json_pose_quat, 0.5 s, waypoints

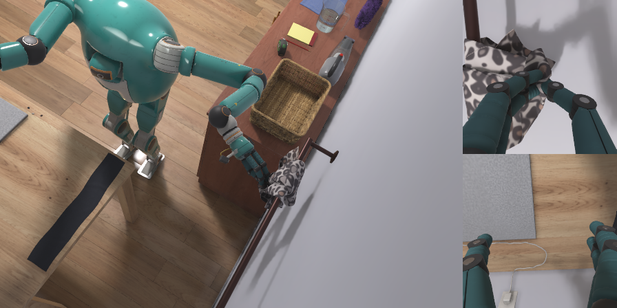R 582 -241 353, 0 0 -100, 0 100 0, 126, tips 0 -75 146, 12 74 147, -12 74 147. L 301 748 497, 36 90 -24, -10 -22 -97, 0, tips 0 7 146, 12 -4 147, -12 -5 147. Camera 806 723 1518, -46 -9 -89, -49 86 17
{"right": {"position": [0.582, -0.241, 0.353], "rotation": [0.000, 0.000, -1.000, -0.001], "gripper": 0.126, "thumb": [0.000, -0.075, 0.146], "index": [0.012, 0.074, 0.147], "middle": [-0.012, 0.074, 0.147]}, "left": {"position": [0.301, 0.748, 0.497], "rotation": [0.606, -0.773, 0.151, -0.112], "gripper": 0.000, "thumb": [0.000, 0.007, 0.146], "index": [0.012, -0.004, 0.147], "middle": [-0.012, -0.005, 0.147]}}

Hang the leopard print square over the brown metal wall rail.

{"right": {"rotation": [-0.001, 0.000, -1.000, -0.001]}, "left": {"gripper": 0.027, "thumb": [0.000, 0.022, 0.146], "index": [0.012, -0.022, 0.146], "middle": [-0.012, -0.021, 0.147]}}
